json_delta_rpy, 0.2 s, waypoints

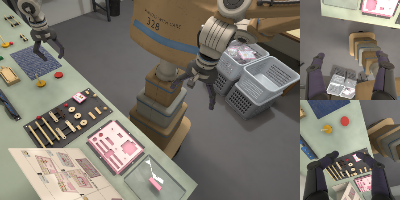R 393 -401 194, 0 0 -100, -82 58 0, 44, tips 0 -37 146, 0 24 147. L 300 228 289, 0 0 -100, 0 -100 0, 126, tips 0 75 146, 0 -74 147. Base. Camera 721 292 757, -54 -29 -79, -55 83 8

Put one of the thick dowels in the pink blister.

{"right": {"position": {"x": 4.8, "y": -11.6, "z": -3.6}, "rotation": {"roll": 0.0, "pitch": -0.4, "yaw": 9.5}, "grip": 0.21, "thumb": {"thumb_x": 0.0, "thumb_y": 12.0, "thumb_z": 0.0}, "index": {"index_x": 0.0, "index_y": -5.0, "index_z": 0.0}}, "left": {"position": {"x": 0.3, "y": 3.3, "z": -0.2}, "rotation": {"roll": 0.3, "pitch": 0.0, "yaw": 0.1}}}
